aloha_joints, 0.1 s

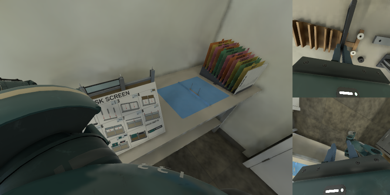R joints 99 95 -78 133 -76 106 114, 276 -371 290, 0 0 -100, -96 -28 0, 34. L joints 83 113 -127 54 121 -58 0, 26 770 51, 0 1 -100, 93 -37 0, 8. Torso joints 414. Base. Head 41 42. Camera 92 55 568, 56 49 -67, 66 -76 0
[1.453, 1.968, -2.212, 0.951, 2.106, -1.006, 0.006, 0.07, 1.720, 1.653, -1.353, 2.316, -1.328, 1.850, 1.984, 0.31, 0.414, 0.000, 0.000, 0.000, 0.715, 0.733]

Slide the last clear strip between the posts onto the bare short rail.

[1.394, 1.994, -2.122, 0.987, 2.079, -1.033, 0.025, 0.05, 1.720, 1.655, -1.354, 2.316, -1.328, 1.849, 1.982, 0.31, 0.414, 0.000, 0.000, 0.000, 0.714, 0.733]
